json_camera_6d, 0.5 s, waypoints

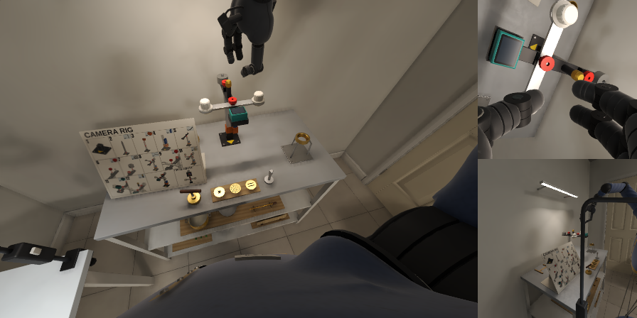R 5 -279 461, -19 17 97, -53 -85 4, 29, tips 0 -26 177, 15 25 178, -15 25 178. Base. Camera 663, 0 -62 -78
{"arm": {"position": [0.005, -0.279, 0.461], "rotation": [-0.830, 0.501, -0.245, -0.526, -0.850, 0.043], "gripper": 0.029, "thumb": [0.000, -0.026, 0.177], "index": [0.015, 0.025, 0.178], "middle": [-0.015, 0.025, 0.178]}, "base": [0.000, 0.000, 0.000]}

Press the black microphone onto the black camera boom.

{"done": true}
